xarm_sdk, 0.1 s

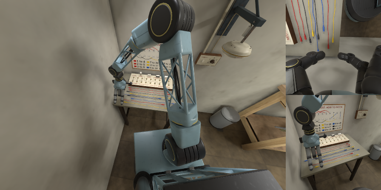R 580 318 186, 0 0 -100, -96 29 0, 35, tips 0 -36 160, 30 125 157, 0 22 160, -30 125 157. Base. Camera 13 195 901, 58 -7 -81, -12 -99 0
arm.set_servo_cartesian([579.5, 318.4, 186.0, -179.7, 0.0, -106.9])
arm.set_gripper_position(196)
arm.move_thumb(0.0, -36.0, 159.9)
arm.move_index(30.3, 124.5, 157.2)
arm.move_middle(0.0, 22.5, 160.1)
arm.move_ring(-30.3, 124.5, 157.2)
base.move(0.0, 0.0, 0.0)

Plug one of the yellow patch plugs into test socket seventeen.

arm.set_servo_cartesian([579.6, 318.5, 175.6, -179.8, 0.0, -107.0])
arm.set_gripper_position(150)
arm.move_thumb(0.0, -29.1, 157.6)
arm.move_index(30.3, 124.8, 157.0)
arm.move_middle(0.0, 20.7, 159.9)
arm.move_ring(-30.3, 124.8, 157.0)
base.move(-0.2, 0.0, 0.0)
